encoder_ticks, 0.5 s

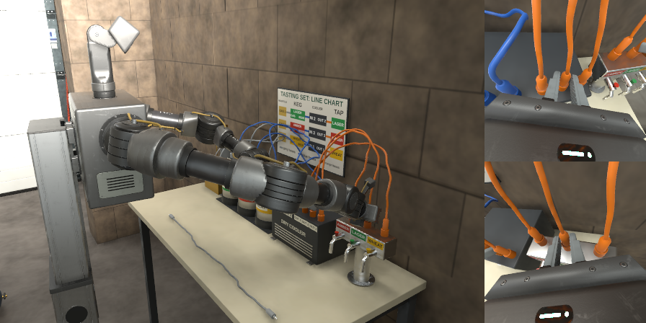R joints 77 49 -100 71 -11 4 85, 760 -352 232, 74 41 -53, 49 -87 0, 18. L joints 79 -13 -111 60 -31 -47 133, 693 -147 202, 82 -22 -54, -26 -97 0, 21. Torso joints 851. Base. Camera -73 -1210 785, 40 86 -30, 90 -43 -2
2924,2600,915,2859,1919,2093,3016,18,2952,1899,785,2732,1696,1512,3563,21,851,0,0,2048

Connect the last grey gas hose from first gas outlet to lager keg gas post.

2924,2607,916,2868,1921,2090,3014,27,2955,1904,787,2750,1692,1501,3568,27,852,0,0,2048
